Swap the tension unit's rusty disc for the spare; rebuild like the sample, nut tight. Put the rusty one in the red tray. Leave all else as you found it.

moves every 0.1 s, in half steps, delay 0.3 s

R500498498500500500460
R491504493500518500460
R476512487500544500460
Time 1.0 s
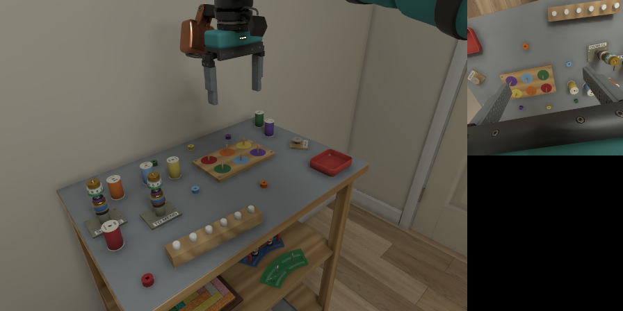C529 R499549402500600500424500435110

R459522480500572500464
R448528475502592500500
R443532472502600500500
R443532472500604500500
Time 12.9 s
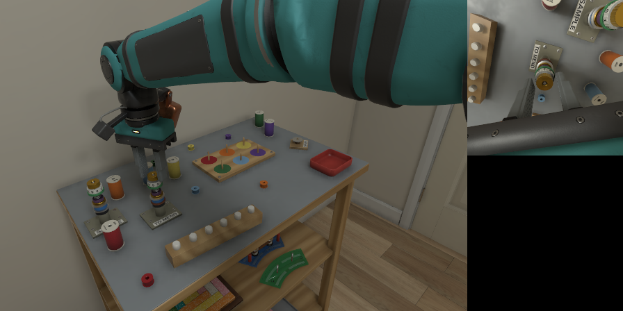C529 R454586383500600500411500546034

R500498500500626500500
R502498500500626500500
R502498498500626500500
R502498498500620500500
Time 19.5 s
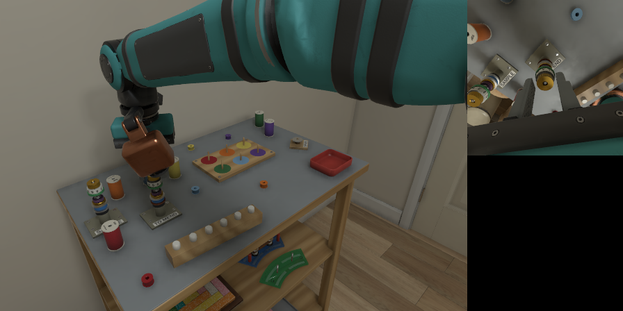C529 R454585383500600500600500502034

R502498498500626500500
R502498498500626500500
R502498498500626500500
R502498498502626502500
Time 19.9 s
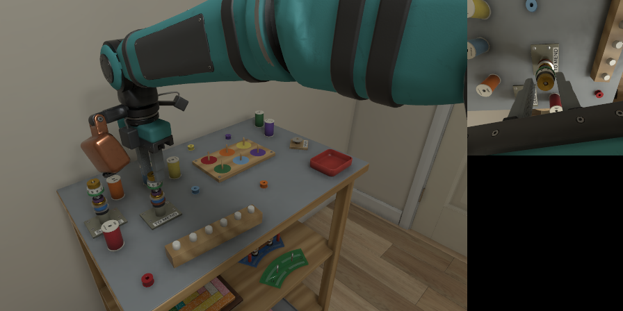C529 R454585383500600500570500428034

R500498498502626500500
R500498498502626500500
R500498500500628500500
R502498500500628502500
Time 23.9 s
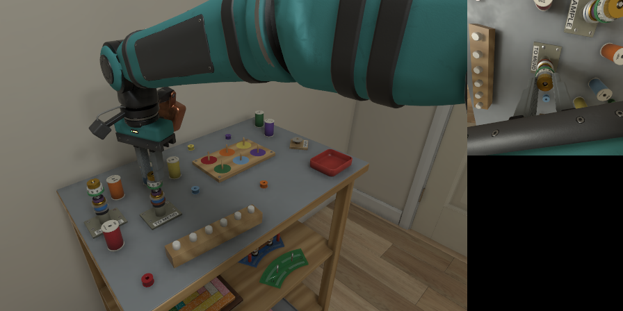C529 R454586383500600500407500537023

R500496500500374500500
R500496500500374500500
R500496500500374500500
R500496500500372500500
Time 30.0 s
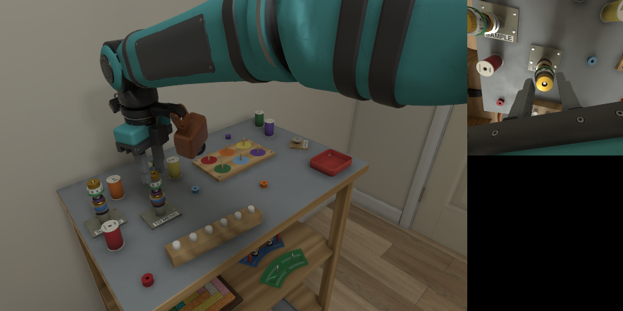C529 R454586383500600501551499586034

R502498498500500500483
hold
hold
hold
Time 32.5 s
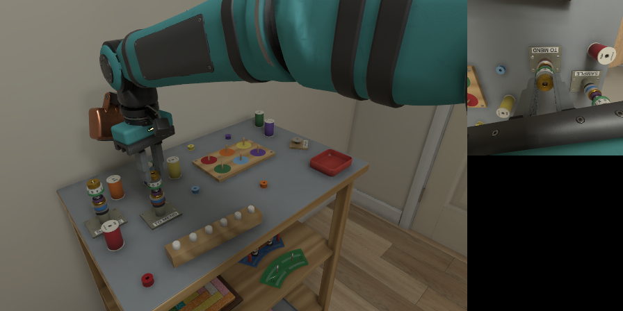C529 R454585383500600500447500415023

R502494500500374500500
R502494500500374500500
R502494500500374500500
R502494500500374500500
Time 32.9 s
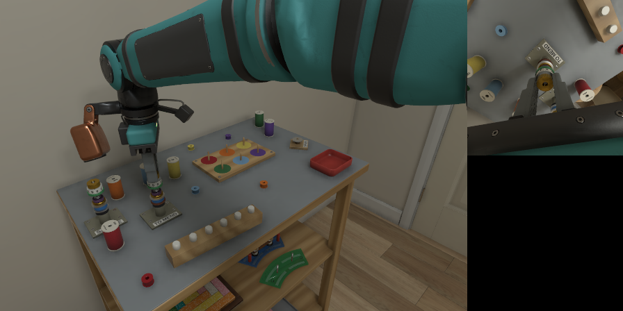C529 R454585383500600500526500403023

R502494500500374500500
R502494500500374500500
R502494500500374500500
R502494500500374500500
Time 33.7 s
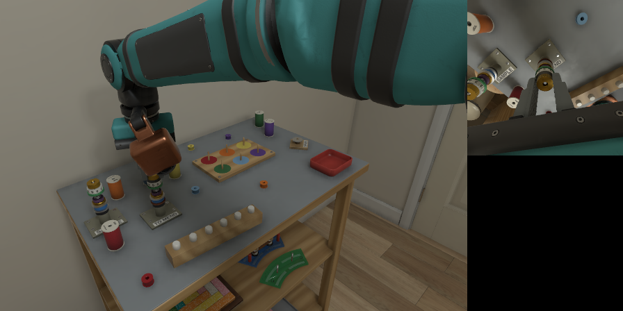C529 R454585383500600500595500533023

hold
R502498500500500500500
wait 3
R502498500500500500500
hold
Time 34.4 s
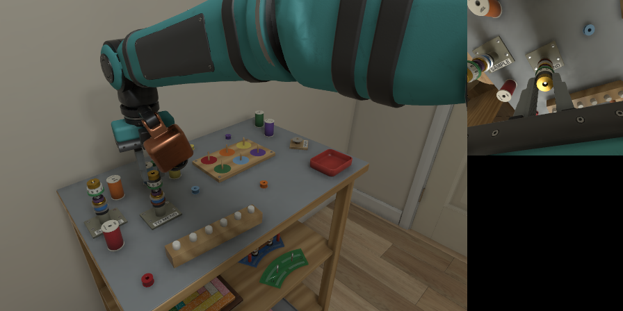C529 R454585383500600500589500546023

hold
hold
R502498500500500500511
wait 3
R500498498500502500500
R500496498500530500500
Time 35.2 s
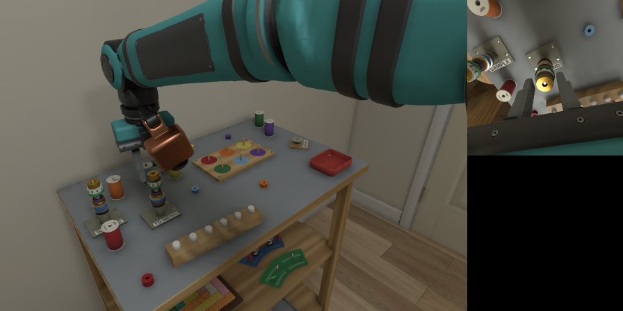C529 R454585383500600500588500547034

R500494498502570500500
R502494498502602500500
R502496498500616500500
R502498500500620500500
R502500500500622500500
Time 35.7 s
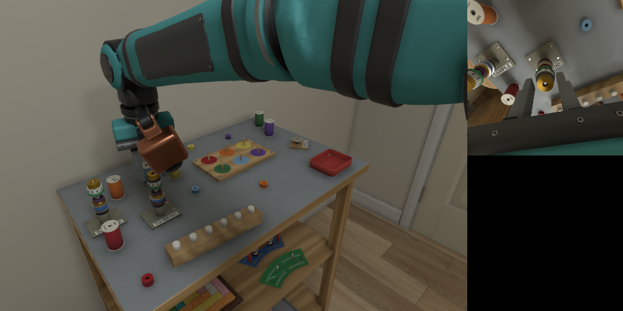C529 R454585383500600500596500529034

R502498498500622502500
R502498498500622502500
R502498498500620502500
R500500500500620500500
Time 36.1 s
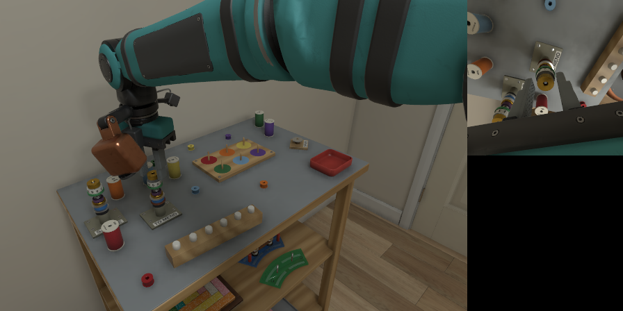C529 R454585383501600500589499454034

R500498500500622500500
R502498498500622500500
R502498498502598502500
R502498498502556502500
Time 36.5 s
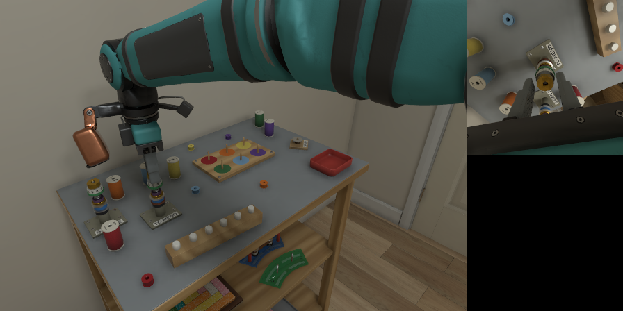C529 R454585383500600500530500405034

hold
R502498498500502500500
hold
R502498498500498500483
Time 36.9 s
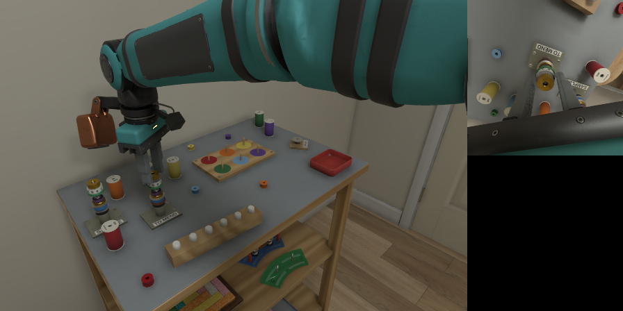C529 R454585383500600500467500406034

hold
R500498500500500500500
hold
R500498500500476500500
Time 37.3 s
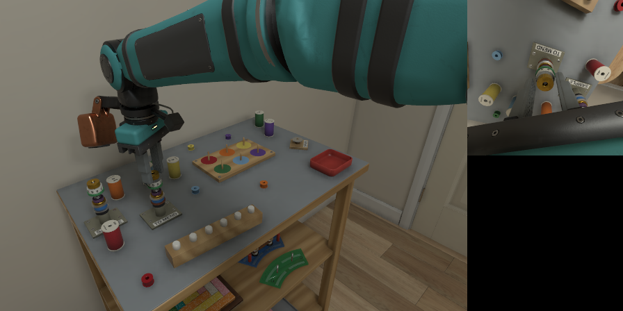C529 R454585383500600500466500406024

R500496500500434500490
R500496500500398500500
R500496500500380500500
R500496500500376500500
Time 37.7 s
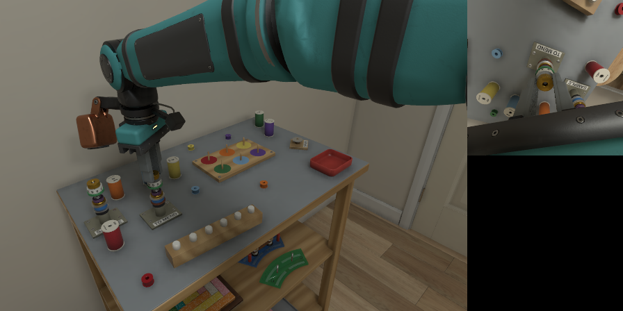C529 R454585383500600500475500403024

R500496500500376500500
R500494500500378500500
R500494500500378500500
R500494500500378500500
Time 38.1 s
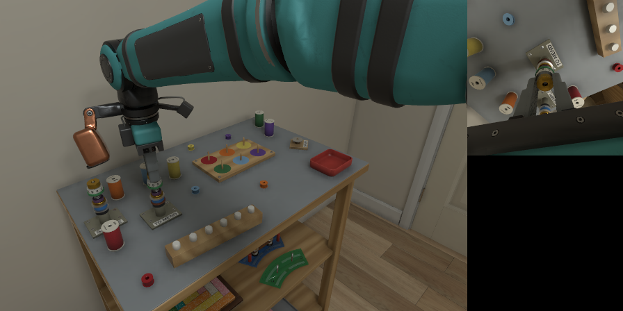C529 R454585383500600500548500412023

R502494500500376500500
R502494500500376500500
R502494500500376500500
R500492500500402500500
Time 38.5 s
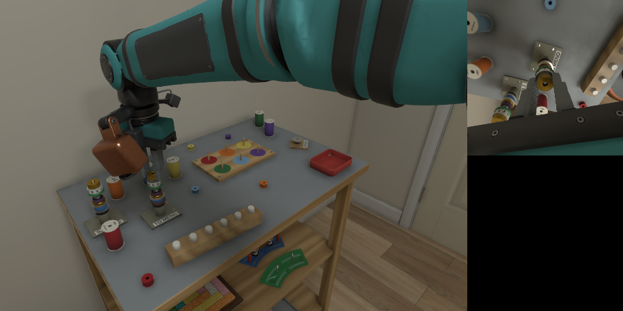C529 R454585383500600500596500473023

R500496498502446500500
R500498498502482500500
R502498498
R502496500500500500500
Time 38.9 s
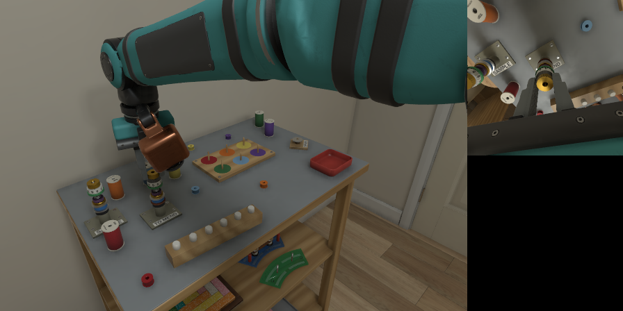C529 R454585383500600500590500543023

hold
R502484498
R502462498
R500448486500516500500
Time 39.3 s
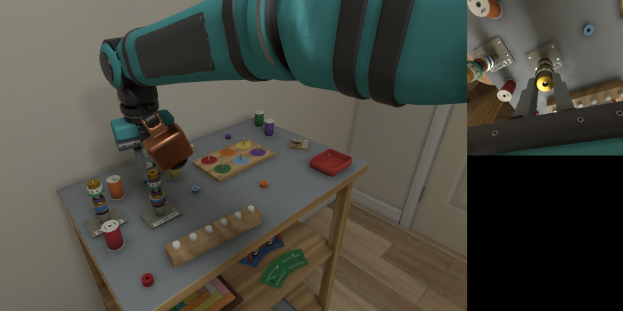C529 R454585383500600500589500546023

R495452466500544500500
R491468443500574500500
R489482425500592500500
R487498415500602500500
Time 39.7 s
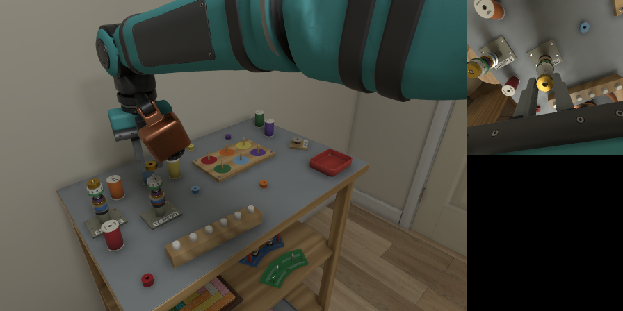C529 R454578382500600500592500540023

R487516415500606502500
R491536425500608502500
R493558442498606502500
R497576464498606502500
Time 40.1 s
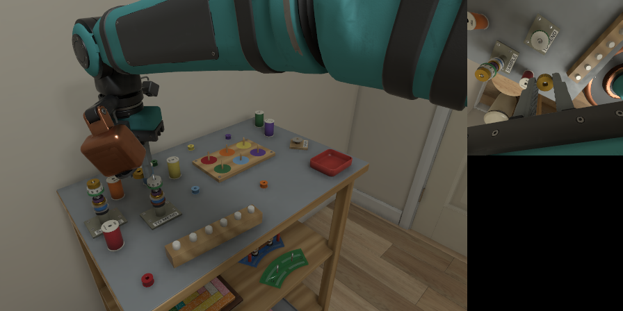C529 R452576368501600501598499481023

R497586482498606502500
R501592492500588500500
R502598498500552500500
R502594500
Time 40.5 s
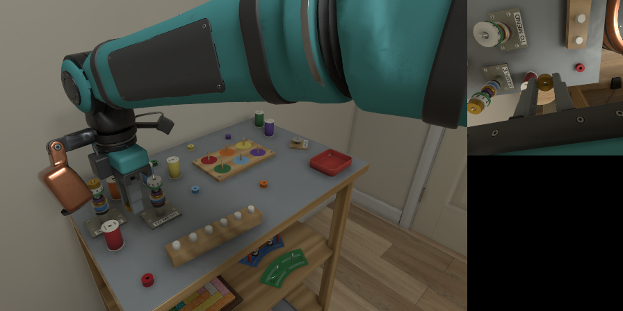C529 R450588359500600500563500422023

R502578500500504502500
R502552500
R502528498
R502510498
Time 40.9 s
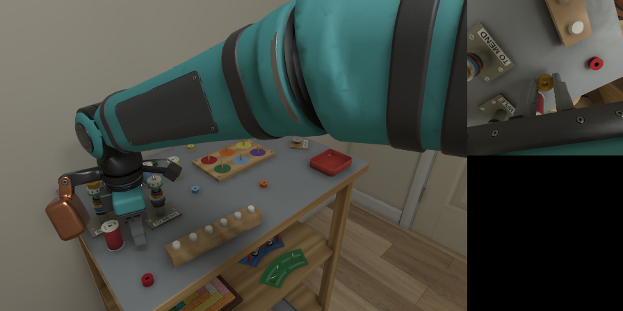C529 R450606358501600500536500407023

hold
R502498500500500500514
R502498500
hold
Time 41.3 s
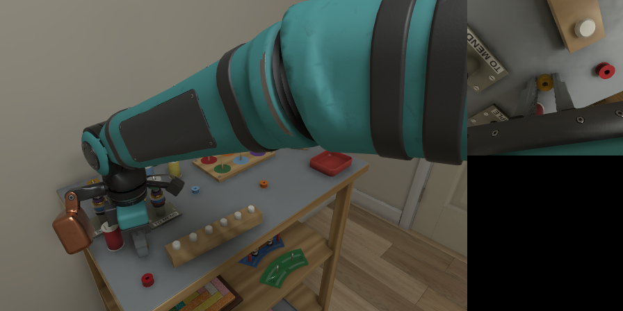C529 R450612358500600500535500406023

hold
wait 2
R502474500500500500509
R502448500
R502416500500502500500
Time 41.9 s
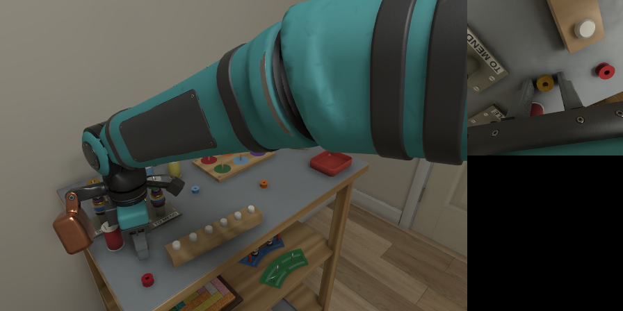C529 R450612358500600500535500406037

R500396500500510500500
R501386504500540500500
R504386514500574500500
R510402537500594500500
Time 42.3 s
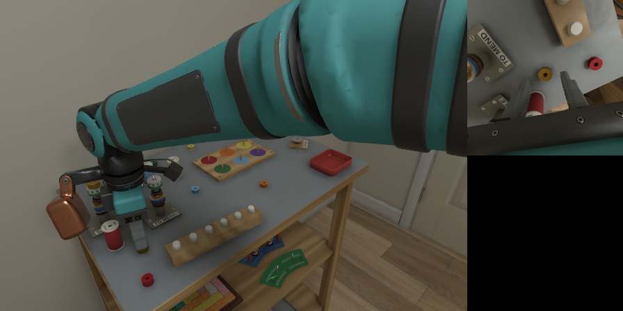C529 R450601358500600500535500406046

R511424563500600500500
R515458589500602500500
R517484601502600500500
R518506590502588500500
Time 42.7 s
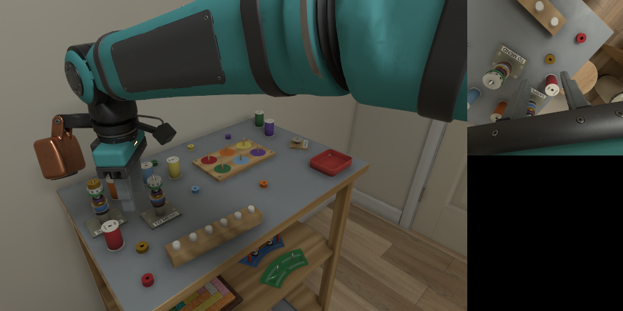C529 R451582363500600500489500401046

R514520569502570500500
R508538539500542500500
R504550516
R500550502
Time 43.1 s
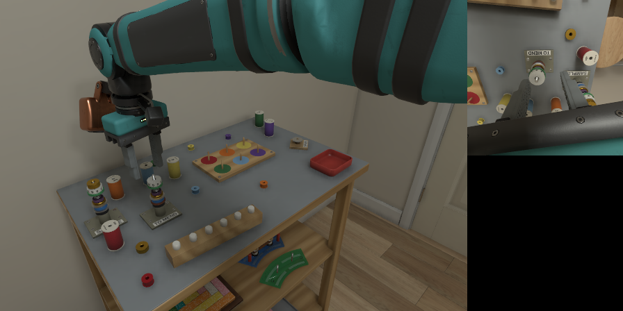C529 R454579380500600500433500426046

R502538498502500500500
R502524498
R502512498502500500489
hold
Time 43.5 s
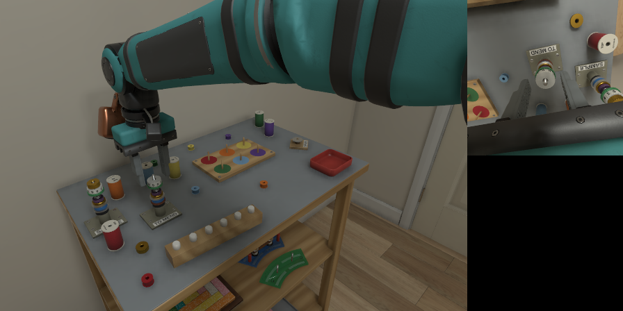C529 R454588383500600500424500435046

hold
hold
R502498500500500500493
hold
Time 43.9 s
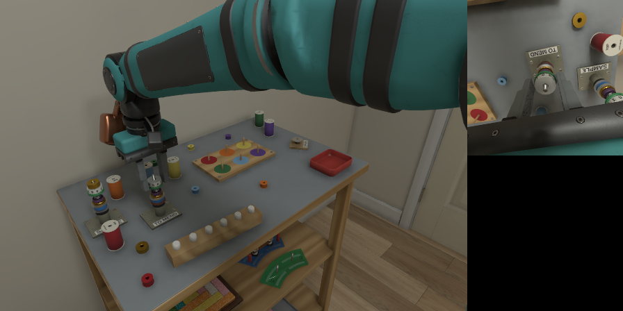C529 R454590383500600500424500435035

hold
hold
R500478498500500500495
R500458498
R502438498
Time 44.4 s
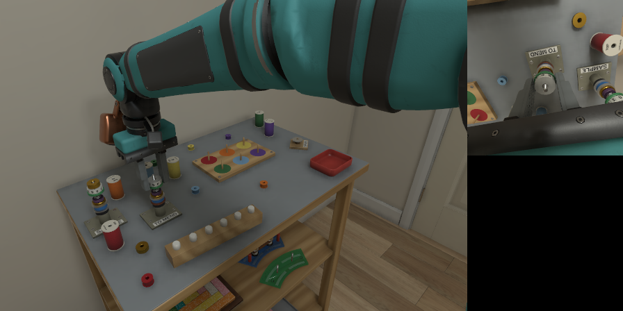C529 R454590383500600500424500435032

R506432501
R524442509
R549458519
R581476530
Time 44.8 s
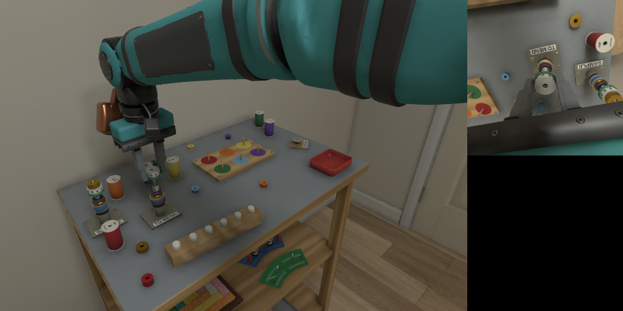C529 R454583383500600500424500435032

R605486541
R620494545
R622502546
R614520544
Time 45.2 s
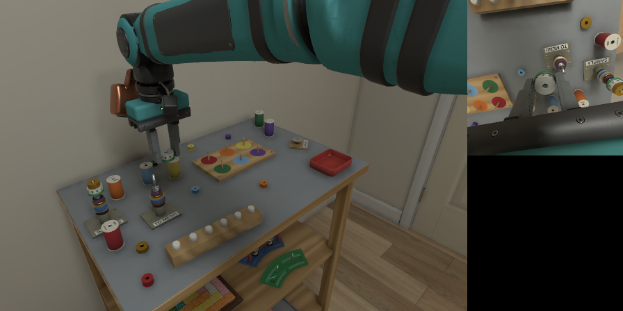C529 R465576388500600500424500435032

R599544538
R571578526
R543604516
R519620505
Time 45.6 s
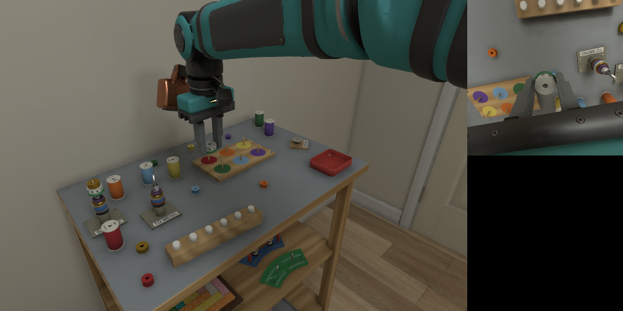C529 R486578396499600500424500435032

R506620501
R502602498
R500576498
R500544498
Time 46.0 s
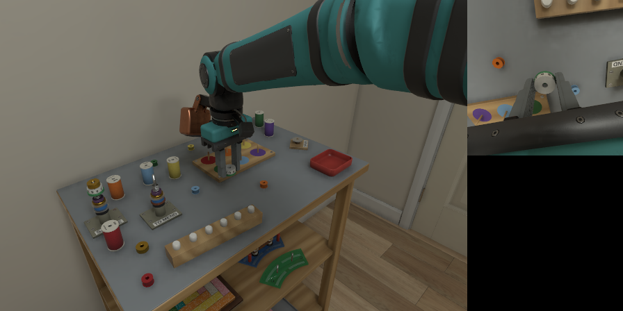C529 R494598399500600500424500435032

R500518498
R500504498
R502498498500500500514
hold
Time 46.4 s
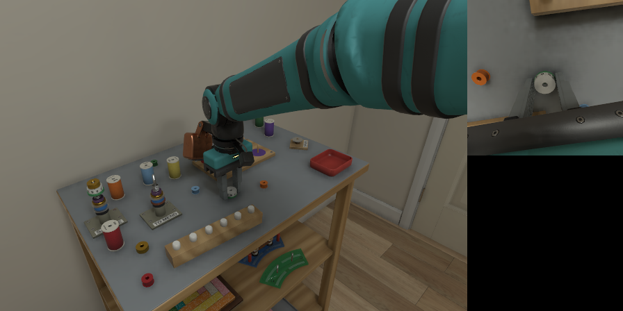C529 R494611400500600500424500435032

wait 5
R500498498
R497498496
hold
hold
hold
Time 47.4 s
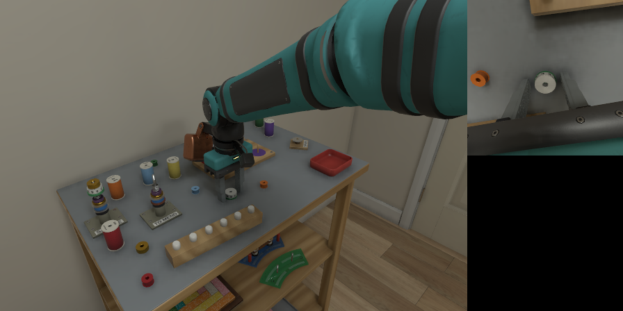C529 R494611399500600500424500435046

R500472498
R500446498
R500410498
R499392496
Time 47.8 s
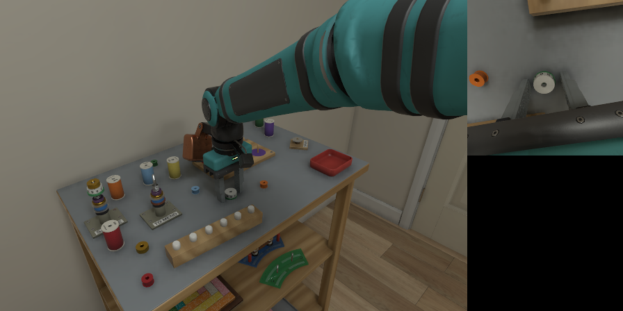C529 R494611399500600500424500435046

R491380493
R476384489
R448404477
R420432467
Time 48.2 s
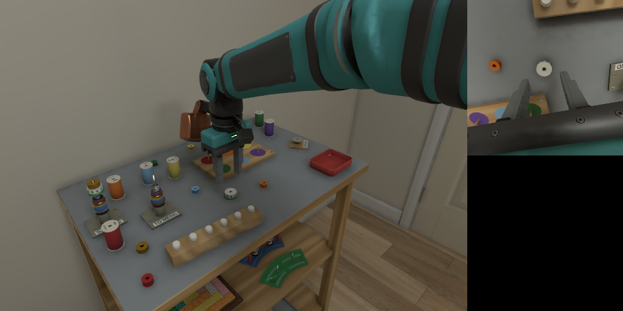C529 R493595399500600500424500435046

R398464457
R388486454
R385498450
R388502452
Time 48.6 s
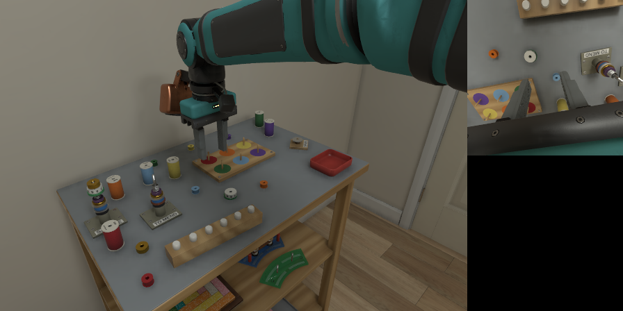C529 R483579395500600500424501435046

R403510458
R427522469
R459540482
R485556492
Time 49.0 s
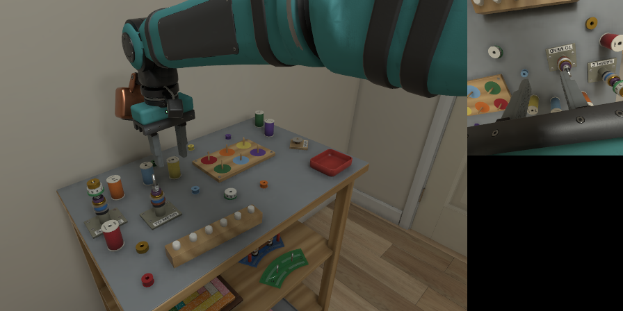C529 R462578386501600500424501435046

R497564496
R502564498
R502556498
R502546500
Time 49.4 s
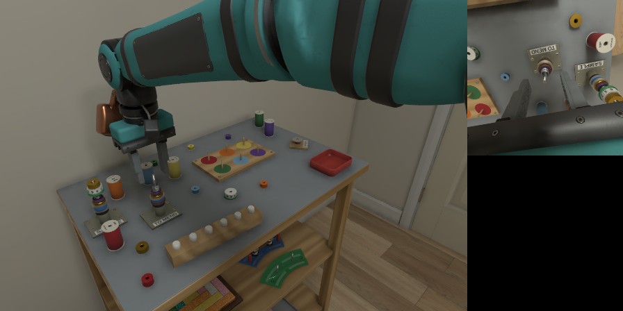C529 R454587383501600500424501435046

R502528500
R502514500
hold
hold
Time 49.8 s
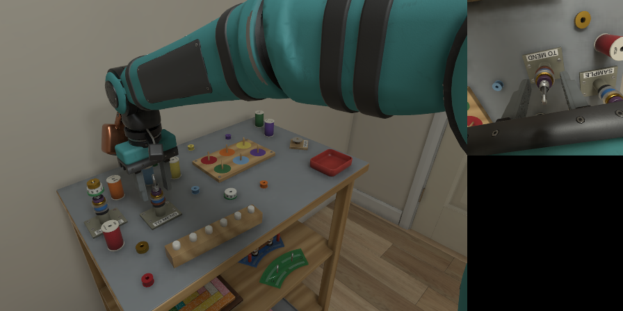C529 R454597383500600500424500435046

R500496498500500500488
hold
hold
hold
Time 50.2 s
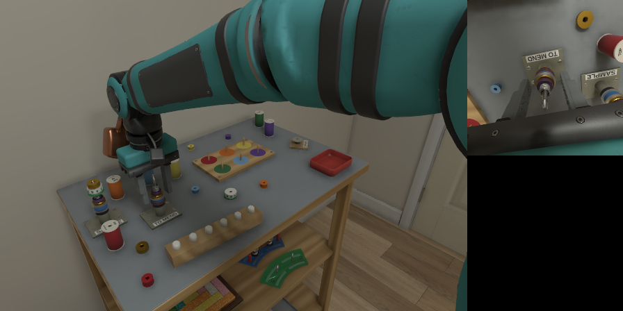C529 R454598383500600500424500435044

R502498500500500500493
hold
R502500498500500500493
hold
hold
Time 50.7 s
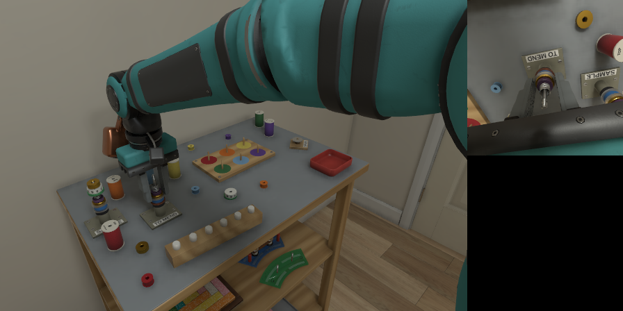C529 R454598383500600500424500435031

R502480498
R502458498
R502434498
R502424498
